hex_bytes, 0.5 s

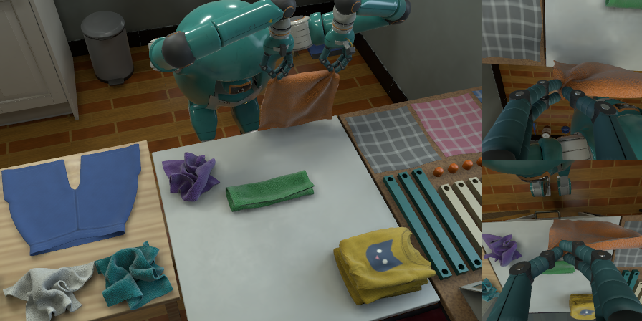R 128 943 1067, 0 100 -2, 96 0 28, 0, tips 0 -6 144, 12 4 144, -12 9 146. L 315 958 1120, 1 100 -1, -96 1 -27, 0, tips 0 8 143, 12 -8 145, -12 -8 146. Base. Camera 1993, 2 79 61, 100 -2 0

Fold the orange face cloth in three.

6457FCA047E68297FDFFF8008008008008008008008008009BA8099E87D27CE802FFF800800800800800800800800800800800800
